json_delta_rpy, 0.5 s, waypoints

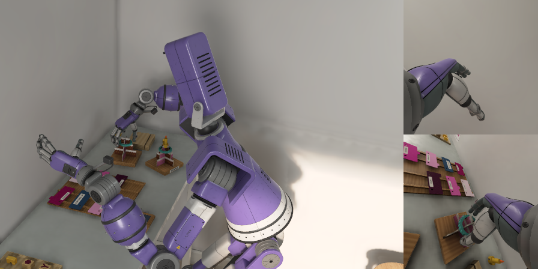R 401 -458 93, 0 -3 -100, 86 50 -2, 69, tips 15 5 125, 24 88 125, 6 89 125, -10 40 63. L 549 133 413, 28 -95 17, -93 -31 -22, 96, tips 15 12 123, 21 -106 124, 4 -106 125, -13 -107 122. Base. Camera 255 1474 1166, -9 -88 -47, -100 5 8

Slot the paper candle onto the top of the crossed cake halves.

{"right": {"position": {"x": 0.1, "y": -0.1, "z": 9.0}, "grip": 0.72, "thumb": {"thumb_x": 0.1, "thumb_y": 0.1, "thumb_z": 0.0}, "index": {"index_x": 0.0, "index_y": 0.3, "index_z": 0.0}, "middle": {"middle_x": 0.0, "middle_y": 0.4, "middle_z": 0.0}, "ring": {"ring_x": 0.0, "ring_y": 0.2, "ring_z": 2.6}}, "left": {"position": {"x": 0.0, "y": 0.0, "z": -0.1}}}
